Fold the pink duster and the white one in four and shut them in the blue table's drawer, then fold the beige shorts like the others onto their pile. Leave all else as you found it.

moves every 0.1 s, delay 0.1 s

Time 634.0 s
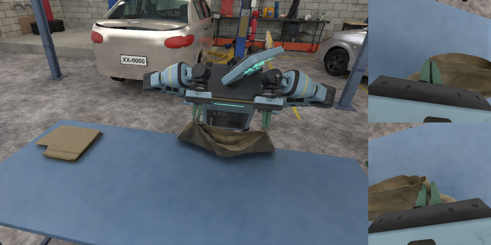C531 R517626467490585448402500519008e461607533 L589626453490585448402500519003e666606494

hold
hold
R499501498 L500501498
R498502496 L499502495
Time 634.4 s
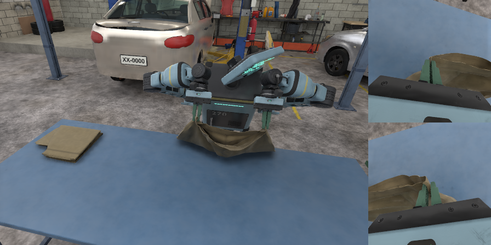C531 R517626467490585448402500519008e461607533 L589626452490585448402500519003e666606494

R497504491 L498505491
R496507487 L497507486
R495510483 L496510482
R493512480 L495511479
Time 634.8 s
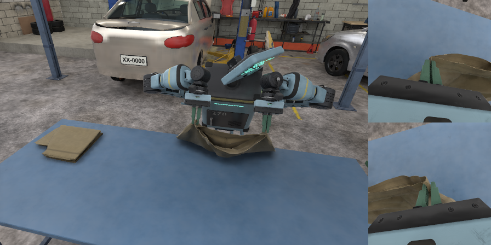C531 R515629461490585448402500519008e462609531 L588629447490585448402500519003e665608492

R493513479500501500500 L495513478500501500500
R492514479 L495514478
R493514480 L496515478500500500500
R493515480500500500500 L496515478e493505496
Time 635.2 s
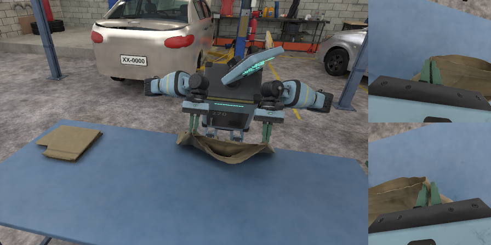C531 R513635452490585449402500520008e463613528 L587635437489585449402500520003e662612489

R494515480 L495515479501500500500
R494516481 L495515480
R494517482500501500500 L496517481
R494518482501501500500 L496518482500500500500
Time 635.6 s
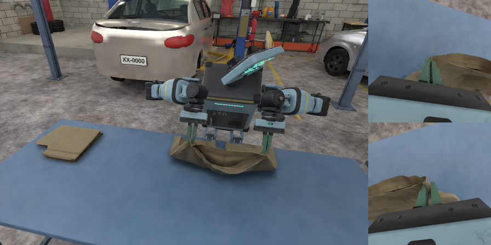C531 R511642443490586450402500520008e465617525 L585642428489586450402500520003e658616487

R495518482501500500500 L496518482501500499500
R495519483 L496519482
R495519483501500500500 L496519483501500500500
R495519484 L497520483501500500500
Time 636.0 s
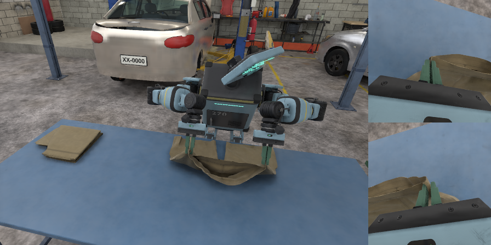C531 R509649436490586451402500520008e467620522 L584649421490587451402500520003e655619485

R495520484501500500500 L497521483
R495522485 L496521484501500500500
R495522485501500500500 L496522485e491509497
R495521486501500499500 L497521486e491507497
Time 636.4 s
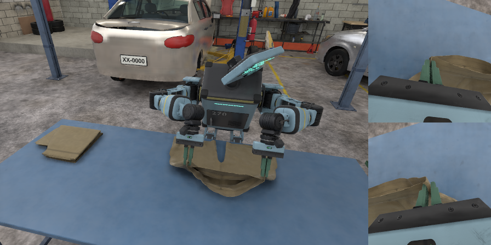C531 R507658429490587452402500520008e470625519 L583658414490588453402500520003e651624483

R497518488e506507494 L497518489501500499500
R497515491e504503496 L498515491
R498509494500500500500 L499509494
R499506497 L500506497
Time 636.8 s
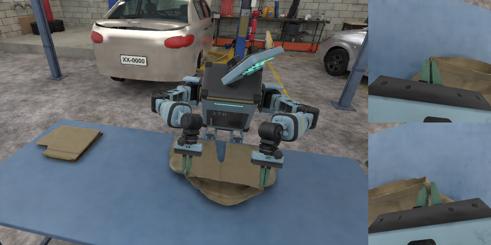C531 R506666424491588454402500520008e473628516 L582666409490588454402500521003e647627482

L500503499
R500501500
R500500500
hold
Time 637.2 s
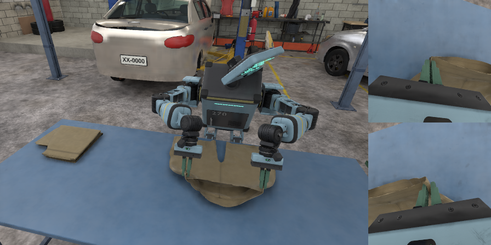C531 R506667424491588454402501520008e473629516 L582667408490588454402500521003e647628481

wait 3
R499502499 L500501498
R499505498501500500500 L500504497501499500500
R498509496 L499509496
R498513494502500500500 L499513494501500499500
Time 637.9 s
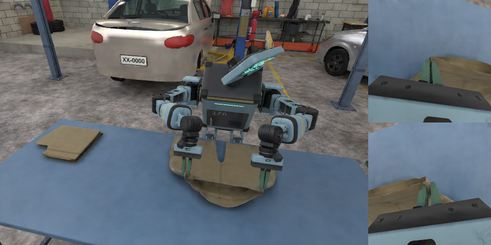C531 R506668423491589454402501520008e474630515 L582668408491589455402500520003e646629481

R497517493502500500500 L498517493502500499500
R497519493502500500500 L498520492502500499500
R497520493502500500500 L499520493502500499500
R498521494502500500500 L499520494502500500500
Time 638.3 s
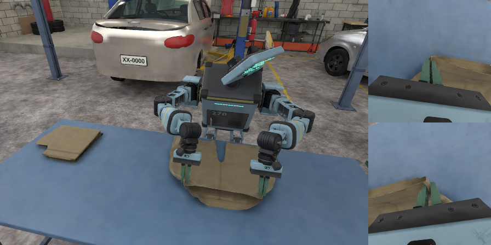C531 R505674421491590457402500520008e476633514 L581674405491590457402500520003e643632480

R498521495502500500500 L500521495502500500500
R498521496502500499500 L500521495502500499500
R498518497502500499500 L499519496502500499500
R498516498502500500500 L500516498
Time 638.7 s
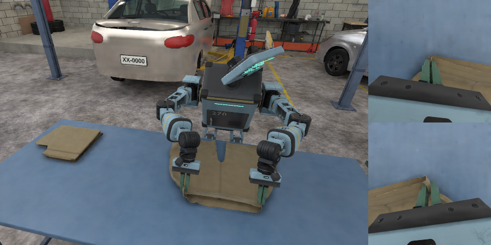C531 R505683418492591460402500520008e480637512 L581684402491591460402500520003e639637480

R499511499 L501511499
R499507499 L501507499501500500500
R499503500
hold
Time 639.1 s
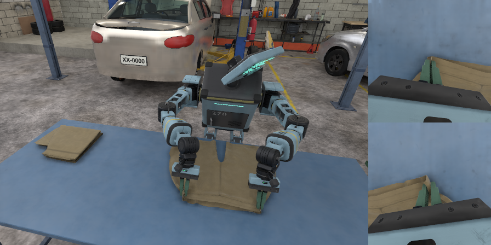C531 R505689417492592461402500520008e481640511 L581689402491592462402499521003e637640480

hold
R498500500500500500509
R498499500500500500527
R499499501
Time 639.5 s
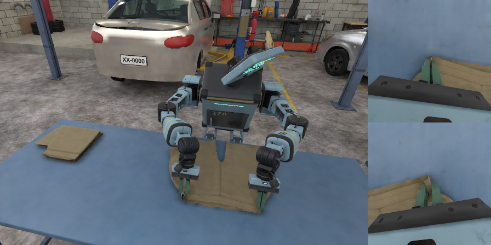C531 R504689417492592461402500520024e481640511 L581689402492592462402500521003e637640480

R499498501
R499499500
R500499500
R500497500501500500500
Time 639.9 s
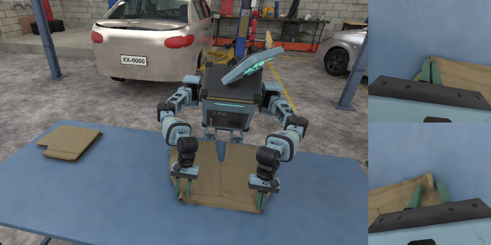C531 R503688418492592461402500520035e480640511 L581689402492592462402500521003e637640480

R498492501
R497485503
R494479506501500500500
R493474510502500499500
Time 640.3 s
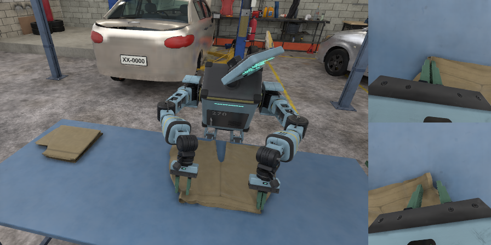C531 R503685418492592462402500520035e480638511 L581689402492592462402500521003e637640480

R492473515503500499500
R492473521504500499500
R493474527505500499497
R494474534505500498500
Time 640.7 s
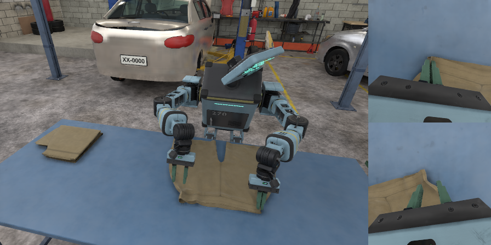C531 R499672426493594466402500520035e472631516 L581689402492592462402500521003e637640480

R495476538505500498500
R496479541505500499500
R498482543505500499500
R499485544505500498500
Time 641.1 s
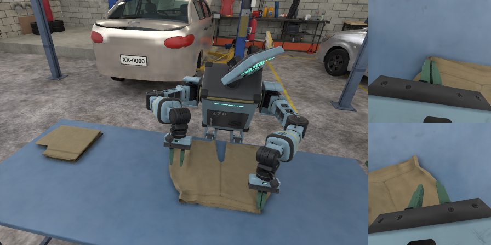C531 R496662442494596473402500520032e461627525 L581689402492592462402500521003e637640480

R499488543505500498497e480491523
R499493542505500499500e481494523
R500497541505500499500
R501500540505501499500
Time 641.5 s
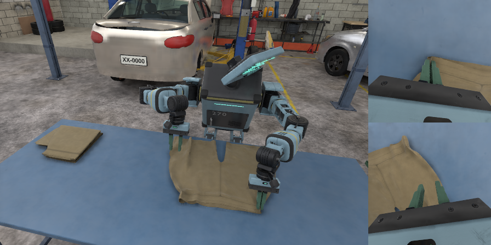C531 R494658458496597478402500520029e454625532 L581689402492592462402500521003e637640480

R501502540504501499500
R502501540504500498500
R502500540504500498500
R503501541504500499500
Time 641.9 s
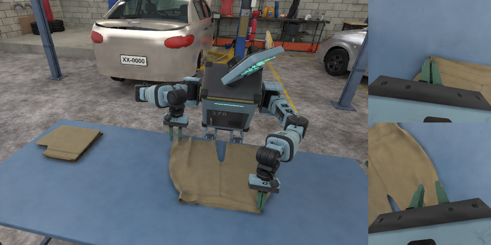C531 R494658478497599484402500520029e445626543 L581689402492592462402500521003e637640480

R504501542504500499500
R504501542504500499500e489500523
R504501542504500499500e491499522
R505501542504500499500e491501522
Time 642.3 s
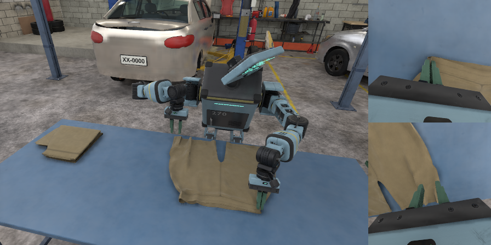C531 R494658496497599488402500520029e439626553 L581689402492592462402500521003e637640480

R505502540504500499500e492501521
R505502534504500499500
R505501528503500499500
R503501519502500499500
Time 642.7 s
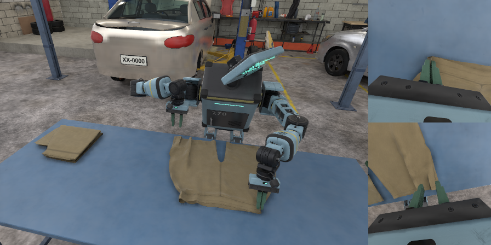C531 R495659511498600493402500520029e437627559 L581689402492592462402500521003e637640480

R502501511
R501500505
hold
R500500500
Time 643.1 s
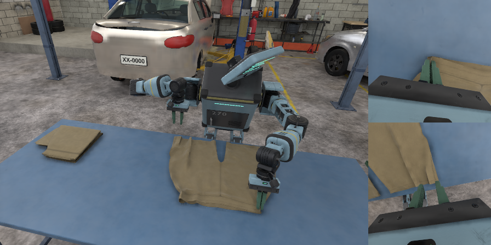C531 R495659517499600494402500520029e436627562 L581689402492592462402500521003e637640480

hold
R500501500
R500503501
R500505502501500500495
R499510503
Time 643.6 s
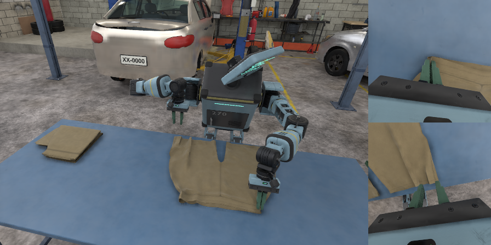C531 R495660517499600495402500520029e435627562 L581689402492592462402500521003e637640480

R499515504501500499493
R499520505501500499500
R498524506501500500492
R499526506502500500500
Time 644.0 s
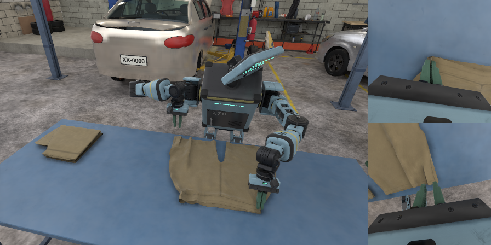C531 R495669519499600497402500520009e434632565 L581689402492592462402500521003e637640480

R499526506
R499526505501500499500
R498526504501500499491e497508507
R498526503501500500500e499506505
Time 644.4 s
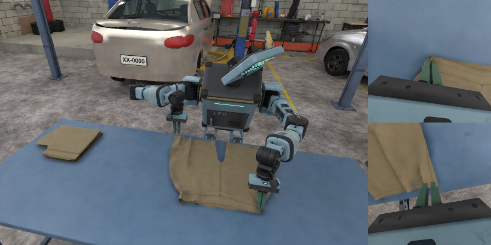C531 R494679521500600499402500520002e433635567 L581689402492592462402500521003e637640480

R499525503501500500500
R500522503
R499517501
R499512501
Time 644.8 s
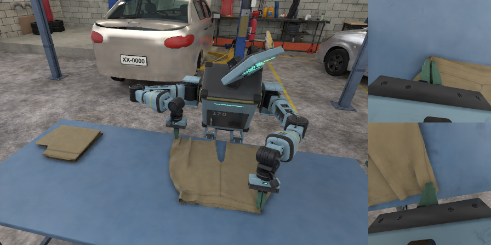C531 R494689522500600500402500520000e432638569 L581689402492592462402500521003e637640480

R500507500
R500503500
hold
hold
R499501500
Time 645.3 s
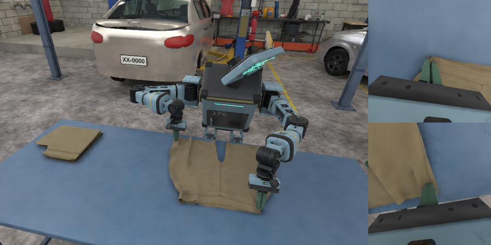C531 R494691522500600500402500520000e432640569 L581689402492592462402500521003e637640480

R499502500
R498502501
R496502501
R492502501
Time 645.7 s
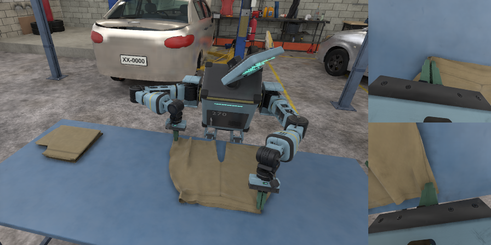C531 R493692522500600500402500520000e432640570 L581689402492592462402500521003e637640480

R489501501
R488501502
R488502503
R488502502
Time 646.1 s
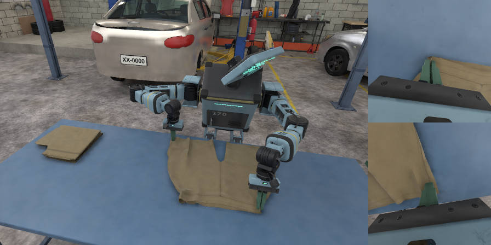C531 R488692523500600500402500520000e431641576 L581689402492592462402500521003e637640480

R488501502
R491501502
R494502501
hold
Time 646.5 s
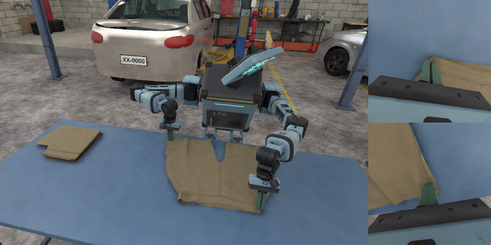C531 R484692523500600500402500520000e431641579 L581689402492592462402500521003e637640480

hold
hold
R499498500
R499493500
R500485500
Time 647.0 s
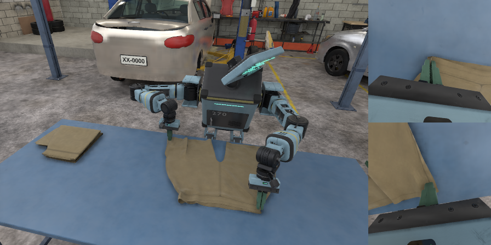C531 R484691523500600500402500520000e431641579 L581689402492592462402500521003e637640480

R502478500500500500510
R505475498500500500506
R508475497
R516476494500499500500e503487479 Le500501500
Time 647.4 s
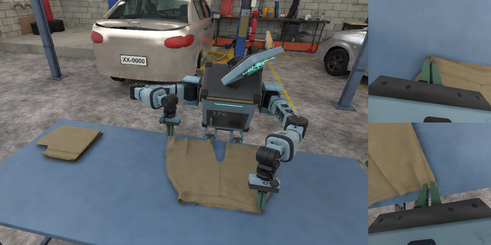C531 R485682523500600500402500520002e431639578 L581689402492592462402500521003e637640480

R524477490500499500510e505484470 Le499496500
R531478487
R536481486500500500505
R540484485
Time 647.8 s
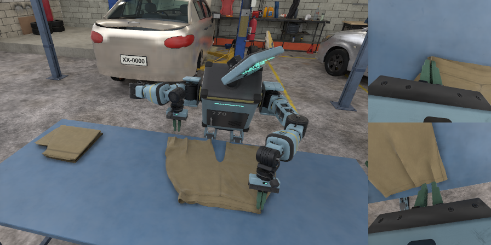C531 R499671518500600499402500520016e436631560 L581689402492592462402500521003e637639480

R542487485500499500504e521483453
R542491486e523482457
R540495488500499500503
R537498489
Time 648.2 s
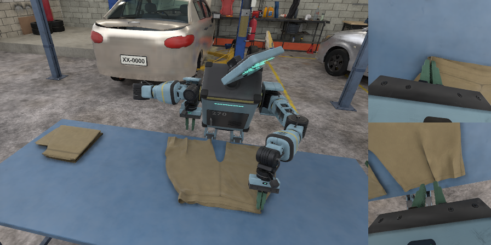C531 R517667513499600500402500518023e446624542 L581689402492592462402500521003e637639480

R536500490500499499504
R536500491
R536500491500500500503
R536500491500499500500
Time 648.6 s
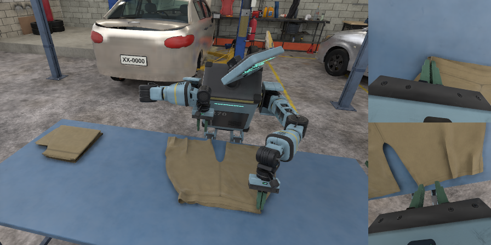C531 R533667510500600500402500517030e459621529 L581689402492592462402500521003e637639480

R536500491500499500503e530492475
R536500492e532492477
R537500492500499499504e532493479
R538500492
